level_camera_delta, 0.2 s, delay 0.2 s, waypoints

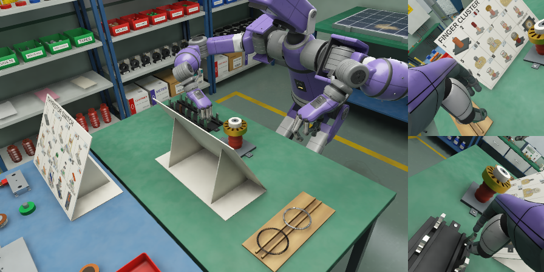R -47 731 1156, 0 100 0, 64 0 -77, 12, tips 15 28 124, 15 65 125, 7 44 74, -10 40 66. L 282 590 807, 0 100 0, 97 1 26, 33, tips 15 -22 124, 24 -71 125, 6 -71 125, -10 -40 66. Base. Camera 794, -4 58 81, 100 7 0

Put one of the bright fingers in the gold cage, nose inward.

R501501499500500500492t500505500i501494500m500500500r500500499 L501500500500500500501t500500500i500500500m500499500r500500500 B500500500
